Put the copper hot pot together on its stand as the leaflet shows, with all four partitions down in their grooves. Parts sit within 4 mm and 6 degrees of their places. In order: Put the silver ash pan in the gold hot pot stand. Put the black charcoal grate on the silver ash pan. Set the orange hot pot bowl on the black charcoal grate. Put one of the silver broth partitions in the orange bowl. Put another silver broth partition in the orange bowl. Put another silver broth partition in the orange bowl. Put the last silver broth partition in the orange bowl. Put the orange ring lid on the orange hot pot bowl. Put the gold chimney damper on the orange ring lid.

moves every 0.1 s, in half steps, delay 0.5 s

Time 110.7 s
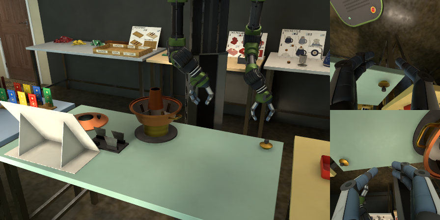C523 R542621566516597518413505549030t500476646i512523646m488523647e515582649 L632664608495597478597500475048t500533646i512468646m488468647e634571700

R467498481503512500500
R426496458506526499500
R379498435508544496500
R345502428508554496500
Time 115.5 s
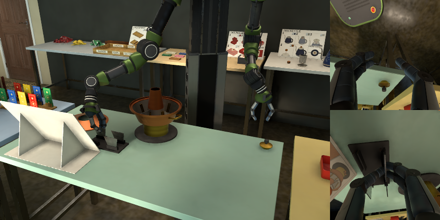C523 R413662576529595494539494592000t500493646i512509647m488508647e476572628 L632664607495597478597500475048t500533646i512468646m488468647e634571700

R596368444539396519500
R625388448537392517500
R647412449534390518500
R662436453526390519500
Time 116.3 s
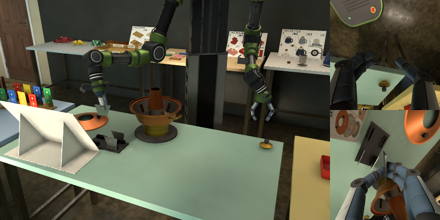C523 R426625565502595532470470591000t500493646i512509646m488507647e484573619 L632664607495597478597500475048t500533646i512468646m488468647e634571700

R665510492491384516500
R658512512493384512500
R647512534494384511500
R635508550496384509500
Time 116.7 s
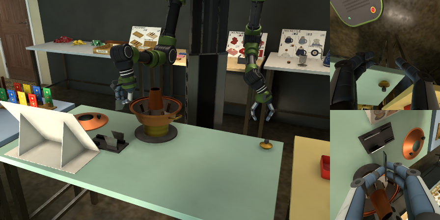C523 R451617557468589533428454553000t500493646i512509646m488507647e500577620 L632664607495597478597500475048t500533646i512468646m488468647e634571700

R620504566497382508500
R606498578497382508500
R589494591501382508500
R572488598503384510500
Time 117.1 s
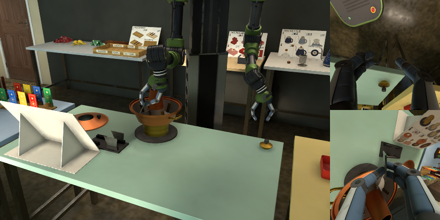C523 R481618553446584495416446495000t500493646i512509646m488507647e514582640 L632664607495597478597500475048t500533646i512468646m488468647e634571700

R554484605508384513500
R535484611511386518500
R514488615519388524500
R494496620526390532500
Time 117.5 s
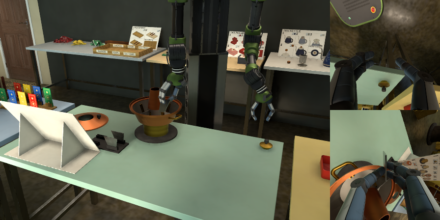C523 R499619561455581464435442451000t500493646i512509646m488507647e515581657 L632664607495597478597500475048t500533646i512468646m488468647e634571700

R473508617536396539500
R454520613543402546500
R442532599546414549500
R438542584547428547500
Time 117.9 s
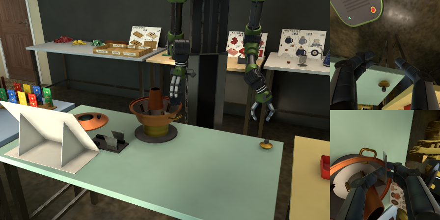C523 R510616580484581443491441419000t500493646i512509646m488507647e513574684 L632664608495597478597500475048t500533646i512468646m488468647e634571700

R449550562539448539500
R467554538524468525500
R483546517
R494530505504496505500
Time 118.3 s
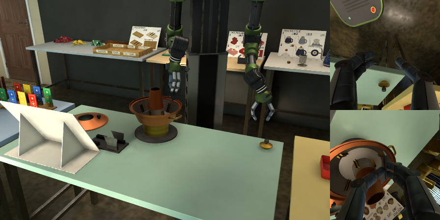C523 R506618599496589454550462422000t500493646i512509646m488507647e512567697 L632664608495597478597500475048t500533646i512468646m488468647e634571700

hold
R500504500502500501500
hold
hold
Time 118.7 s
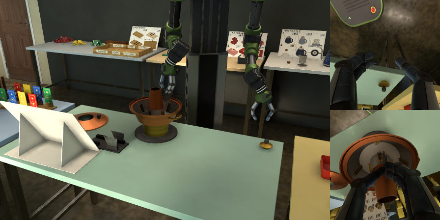C523 R498624609490595470575488435000t500493646i512509646m488507647e511565700 L632664608495597478597500475048t500533646i512468646m488468647e634571700

R501506498500498500500
R500512497502496501500
R500520497502494504500
R500524497502494504500
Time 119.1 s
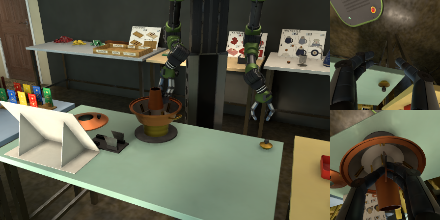C523 R498628610488595472577491437000t500493646i512509646m488507647e510565700 L632664608495597478597500475048t500533646i512468646m488468647e634571700

R500528497
R498530496
R498532496
R498532499
R498532499
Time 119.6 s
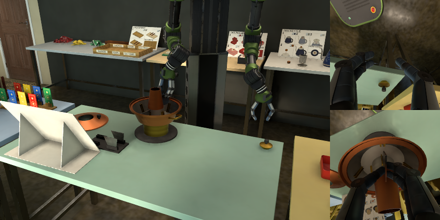C523 R497630610488595472578492438000t500493646i512509646m488507647e510565699 L632664608495597478597500475048t500533646i512468646m488468647e634571700

R498532499
R498530499
R500526497
R500516497
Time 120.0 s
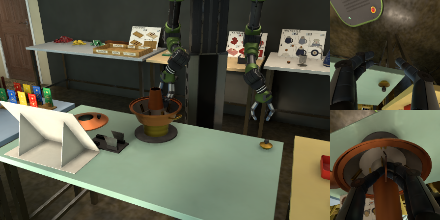C523 R497635609487595472579493439000t500493646i512509646m488507647e509566698 L632664608495597478597500475048t500533646i512468646m488468647e634571700

hold
R500502500
hold
hold
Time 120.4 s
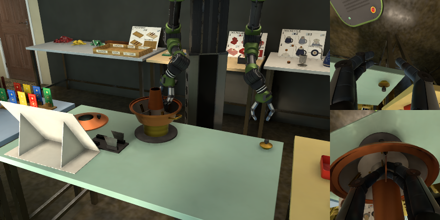C523 R497641609487595472579493439000t500493646i512509646m488507647e510567697 L632664608495597478597500475048t500533646i512468646m488468647e634571700

R500498500t500505498i500495498m500495498
R500494500t500499500i500499500m500499500
R498480499t500499500i500502500m500502500
R500466500t500498500i500503500m500503500
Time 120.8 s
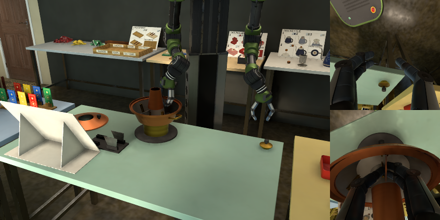C523 R497642609487595472579493439000t500493646i512509646m488507647e510567697 L632664608495597478597500475048t500533646i512468646m488468647e634571700

R506446502503500500500t500497500i500504500m500504500
R516430505506498499500t500491499i500508499m500508499
R535412486504492495500t500485499i500514500m500513499
R549398461497486490500i500510500
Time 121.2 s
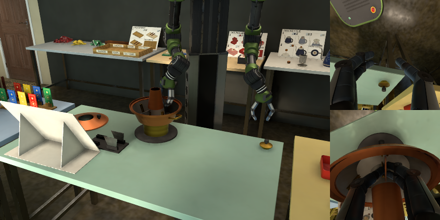C523 R497642609487595472579493439000t500491646i512509647m488508648e510567697 L632664608495597478597500475048t500533646i512468646m488468647e634571700

R540386423487484488500t500492500
R514380393478488489500
R461392377477498498500
R413414379481510506500
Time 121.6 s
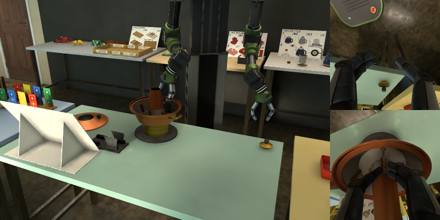C523 R498633609488596473579494440011t500486646i512515646m488513647e509566698 L632664608495597478597500475048t500533646i512468646m488468647e634571700

R368452395492516514500
R345490413504518515500
R355526440517512510500
R381548462522506504500
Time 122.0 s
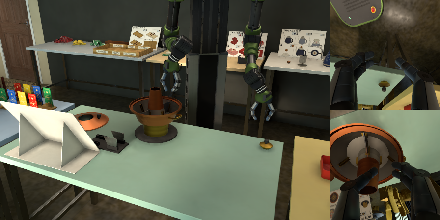C523 R503612594496593464583483447031t500476646i512523647m488523647e510572689 L632664608495597478597500475048t500533646i512468646m488468647e634571700

R426542483520500500500
hold
hold
hold
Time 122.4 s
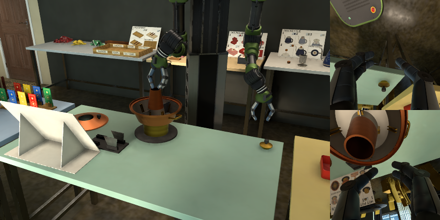C523 R484607579488592463580487441031t500476646i512523647m488523647e519578673 L632664608495597478597500475048t500533646i512468646m488468647e634571700

hold
hold
R500502500
hold
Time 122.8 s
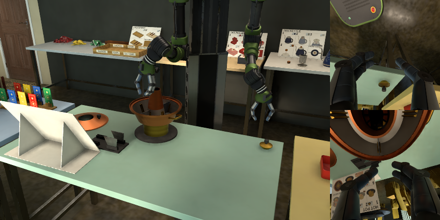C523 R472613576488595472580493440031t500476646i512523647m488523647e520581659 L632664607495597478597500475048t500533646i512468646m488468647e634571700

B498494498
B494485494
B489473490
B484462486
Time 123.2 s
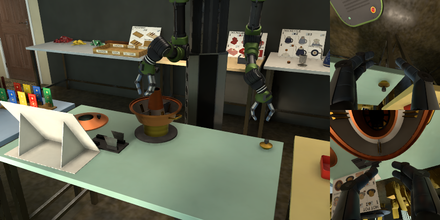C523 R472613576487595472580493440031t500476646i512523647m488523647e520581659 L632664608495597478597500475048t500533646i512468646m488468647e634571700

B480452482
B477445479
B475441477
B473438476
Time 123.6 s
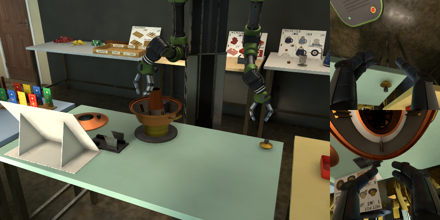C523 R466613578486595473579494439031t500476646i512523647m488523647e514581662 L627664608494597478597500474048t500533646i512468646m488468647e629571700

B473437476
B473437476
B475441477
B477446480
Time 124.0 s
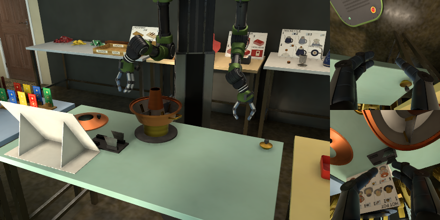C523 R441613590486595473575493435031t500476646i512523647m488523647e498581669 L603664611493597478595500469048t500533646i512468646m488468647e615571703

B481454483
B485463486
B489473489
B494485494
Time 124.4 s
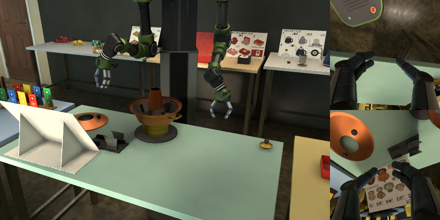C523 R406613609484595474570493429031t500476646i512523647m488523647e465581686 L569664619492597479593500462048t500533646i512468646m488468647e584571710

hold
hold
hold
hold
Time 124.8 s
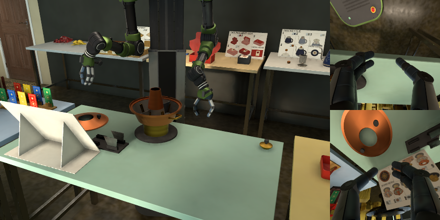C523 R386614622483595475567493426031t500476646i512523647m488523647e449581695 L549663624491597479591499458048t500533646i512468646m488468647e568571714

hold
hold
hold
hold
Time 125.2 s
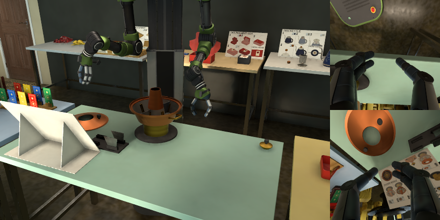C523 R386613622482595475567493426031t500476646i512523647m488523647e448581696 L549664624491597479591500458048t500533646i512468646m488468647e567571715

hold
hold
R510518473493504492500
R519540444487510483500
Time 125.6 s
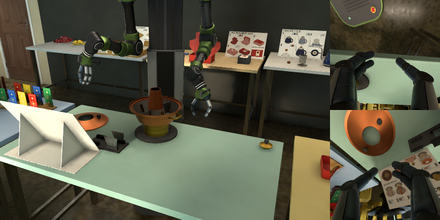C523 R385613622482595475567493426031t500476646i512523647m488523647e448581696 L548664624491597479591500458048t500533646i512468646m488468647e568571714

R533566408480518473500
R547580386477524463500
R563588370478532456500
R574588366480538450500
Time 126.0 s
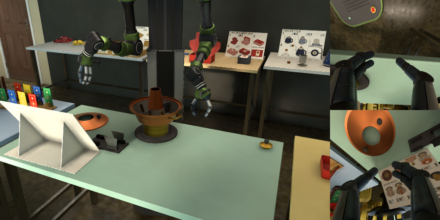C523 R386613622482595475567493426031t500476646i512523647m488523647e448581696 L549664624491597479591500458048t500533646i512468646m488468647e568571714

R587586365486546445500
R598580371491552441500
R610574378504560438500
R620564388513566435500
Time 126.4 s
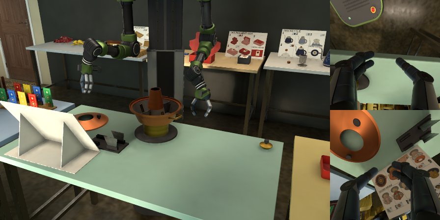C523 R391624607494594467557476421031t500476646i512523647m488523647e444582689 L549664624491597479591500458048t500533646i512468646m488468647e568571714

R628552401529570434500
R632540416539570437500
R622530436543562445500
R604526457543550455500
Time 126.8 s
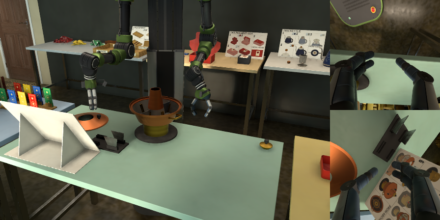C523 R406638585512590459525457413031t500476646i512523647m488523647e437582675 L549664624491597479591500458048t500533646i512468646m488468647e568571714

R570530479530532470500
R538534493517516483500
R514526501
R503514502
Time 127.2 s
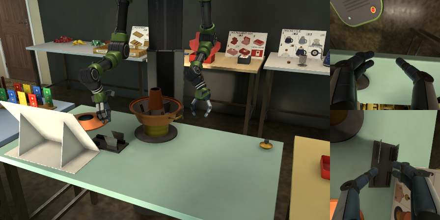C523 R427647569528589465475472407031t500476646i512523647m488523647e432577656 L549664624491597479591500458048t500533646i512468646m488468647e568571714

hold
hold
hold
R500510503t500504500i500496500m500496500
